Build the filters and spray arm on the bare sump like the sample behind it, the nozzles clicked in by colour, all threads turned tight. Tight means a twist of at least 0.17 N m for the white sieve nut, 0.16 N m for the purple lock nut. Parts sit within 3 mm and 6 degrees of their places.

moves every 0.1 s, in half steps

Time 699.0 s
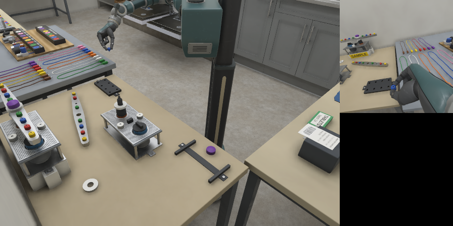C537 R418625554528570435407502463004t515533624i516559626m507545563r490542556l478542551e491581653

B500500580
B500500576
B500500572
B500500567
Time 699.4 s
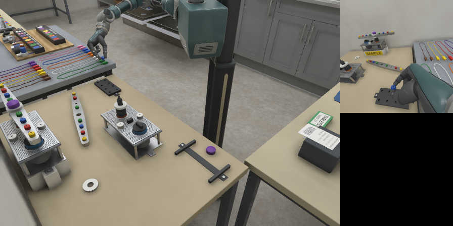C537 R417625528541570442417502444004t515533624i516559626m507545563r490542556l478542551e466581639

B500500563
B500500557
B500500551
B500500545
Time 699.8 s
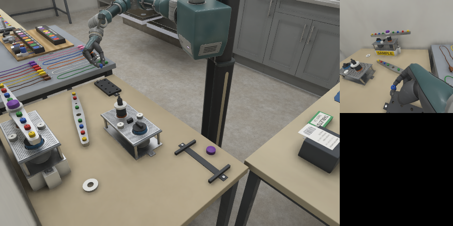C537 R419625508550570450428502431004t515533624i516559626m507545563r490542556l478542551e449581625

B500500539
B500500532
B500500524
B500500517
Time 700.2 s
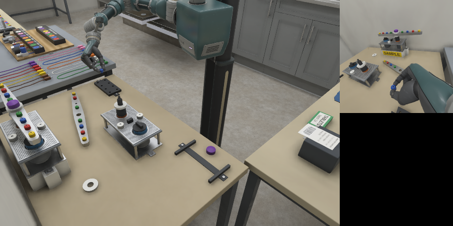C537 R422625497554570454434502425004t515533624i516559626m507545563r490542556l478542551e440581616

B500500510
hold
hold
hold
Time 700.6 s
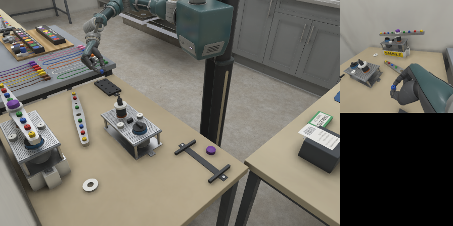C537 R422625496555570455435502424004t515533624i516559626m507545563r490542556l478542551e439581614

R505514509
R508530519498500501500
R512548531
R514558537498500501500t502508498r500501500
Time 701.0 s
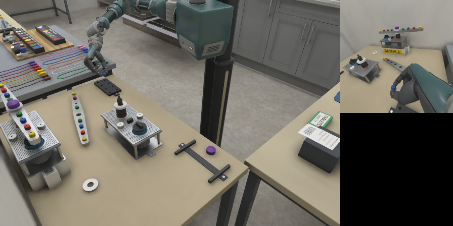C537 R423632501555570454435501424004t515533624i516559626m507545563r490542556l478542551e441584617

R512568534500500503500
R509572524500500503500
R506566511
R505556503
